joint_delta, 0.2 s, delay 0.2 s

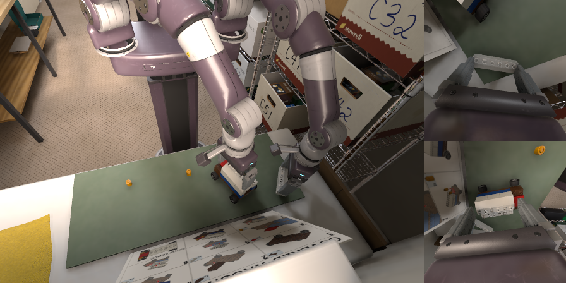R joints -27 46 32 53 7 48 -87, 507 60 127, -3 9 -100, -94 -33 0, 94. L joints 7 52 40 46 7 47 44, 537 231 55, -6 -10 -99, -83 56 0, 88. Torso joints 853. Base. Camera 772 -114 645, -58 22 -79, 30 95 5

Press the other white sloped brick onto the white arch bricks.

R519361610654283398625460 L450360549606523461731490 B500500500
